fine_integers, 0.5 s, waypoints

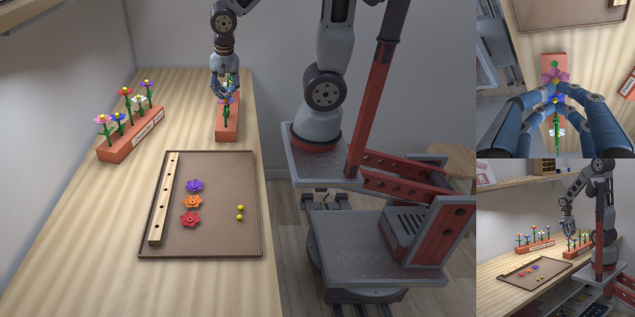R 606 -78 177, 0 -16 -99, 100 -6 1, 0, tips 18 -6 145, 18 9 147, -18 5 146, -18 -7 146. Base. Camera 576 927 658, -1 -80 -60, -100 1 1
60612,-7812,17669,22003,20680,-1710,0,1812,-642,14491,1842,925,14655,-1842,487,14625,-1842,-691,14613,0,0,0

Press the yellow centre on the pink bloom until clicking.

60409,-7921,18117,21947,20652,-1957,0,1889,-196,14380,1842,-533,14091,-1842,-512,14124,-1842,210,14113,2,7,0
